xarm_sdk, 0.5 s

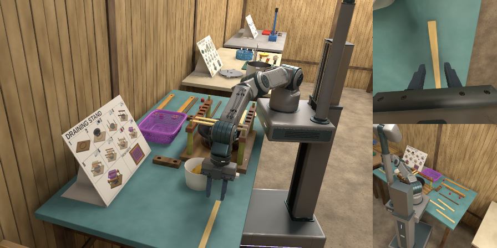R 443 655 91, 5 16 -99, -96 29 0, 38. Base. Camera 552 1534 771, 0 -90 -43, -100 -2 4
arm.set_servo_cartesian([443.1, 655.3, 90.6, -179.9, 9.7, -106.8])
arm.set_gripper_position(292)
base.move(0.0, 0.0, 0.0)

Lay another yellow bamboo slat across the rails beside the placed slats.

arm.set_servo_cartesian([442.9, 656.7, 16.3, -179.9, 9.8, -106.8])
